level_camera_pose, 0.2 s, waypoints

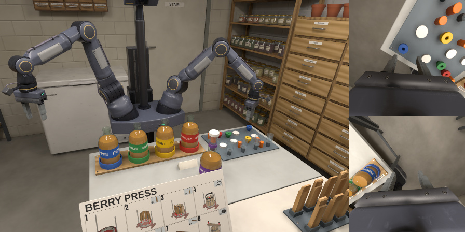R -594 415 836, 0 100 0, -99 0 16, 60. L 495 596 1233, -1 100 0, -64 -1 -77, 53. Base. Camera 1447, 1 43 90, 100 -2 0
R351604459500600500401500516060 L624649558499600500436499423053 B500500500

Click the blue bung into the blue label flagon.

R352604459 L627655560500600500437500422053
